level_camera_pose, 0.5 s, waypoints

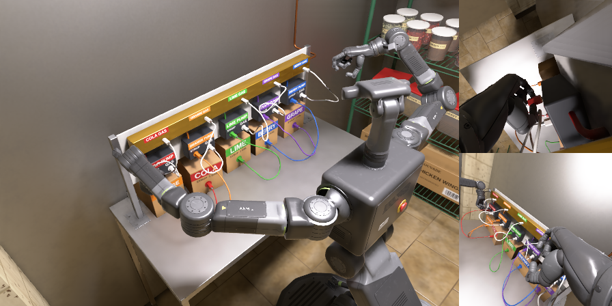R 388 646 1208, -46 88 -12, -86 -41 30, 18, tips 17 24 106, 17 70 107, 7 43 74, -10 40 66, -21 39 59. L -310 893 927, 46 54 70, 34 -84 42, 1, tips 12 -37 104, 18 -60 109, 7 -45 63, -10 -43 56, -22 -41 51. Base. Camera 1103, -4 64 77, 100 6 0
R597662552454588488414459530018t500500500i500500500m500500500r500500500l500500500 L423723482546554570534416542001t500500500i500500500m500500500r500500500l500500500 B500500500

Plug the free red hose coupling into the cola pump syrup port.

Rl500500499 L422723484546553571535416540000t510477484i507529479m500501500
